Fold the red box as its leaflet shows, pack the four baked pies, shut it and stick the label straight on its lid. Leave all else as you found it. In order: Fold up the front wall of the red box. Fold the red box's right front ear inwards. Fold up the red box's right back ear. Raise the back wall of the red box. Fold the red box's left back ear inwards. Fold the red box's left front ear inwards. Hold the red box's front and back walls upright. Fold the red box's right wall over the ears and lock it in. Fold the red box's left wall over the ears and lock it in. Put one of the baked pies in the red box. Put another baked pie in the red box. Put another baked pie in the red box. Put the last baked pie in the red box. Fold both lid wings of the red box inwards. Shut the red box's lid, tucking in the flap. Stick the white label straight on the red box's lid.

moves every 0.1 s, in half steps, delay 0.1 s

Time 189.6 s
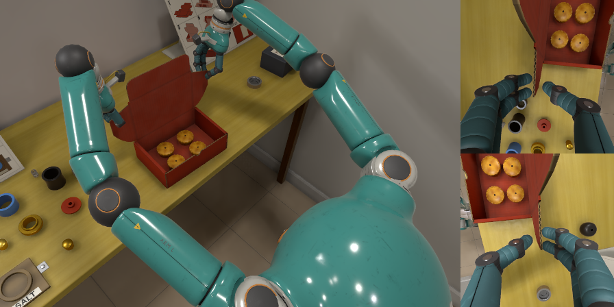C551 R492673465474596490435490575011t500486646i512514647m488513647e569646440 L436672410510596526573510432013t500516645i512485646m488485646e457647334

Rt500505500i500495500m500494500 Lt500496500i500504500m500504500
Rt500505500i500495500m500494500 Lt500496500i500504500m500504500
Rt500505500i500495500m500494499 Lt500496500i500504500m500504500
Rt500501500i500499500m500498499 Lt500496500i500504500m500504500
Rt500507497i500495498m500494497 Lt500496500i500504500m500505500
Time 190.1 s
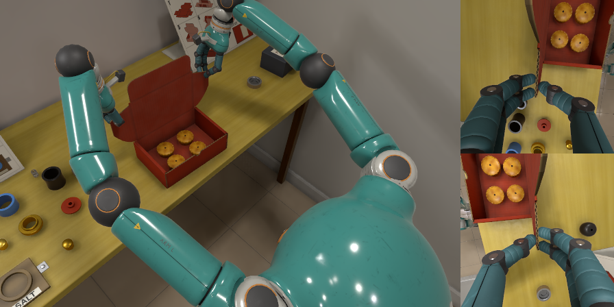C551 R492673465474596490435490575000t500491646i512508647m488508648e569646440 L436672410510596526573510432002t500510645i512491646m488491646e457647334

Rt500512493i500492495m500490495 Lt500501500i500504500m500499500
Rt500515492i500489495m500487494 Lt500497498i500502499m500503498
Ri500490495 Lt500491495i500506497m500507496
Rt500514493i500489495m500487494 Lt500485493i500509495m500511495
Li500510495
R503500497500506500500 L501498499500496500500
R505500489499526499500 L511500494500474497500
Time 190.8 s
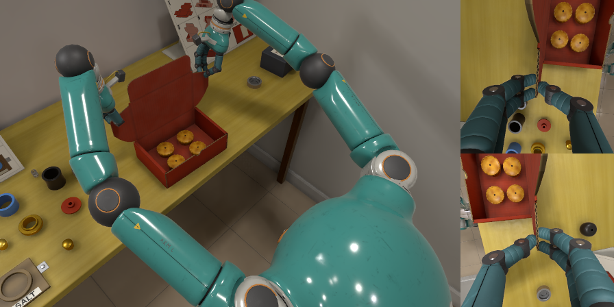C551 R492673465474596490435490575000t500492645i512507646m488507647e569646440 L436672410510596526573510432000t500508645i512493646m488492646e457647334

R509498479494548497500 L521500490500452494500
R511498474494558497500 L527500487498442493500
R509500473493560499500 L528500488498440493500
R505500472493558499500e523496508 L530500492498442493500
R501500470492558500500e516490504 L530500495501442493500
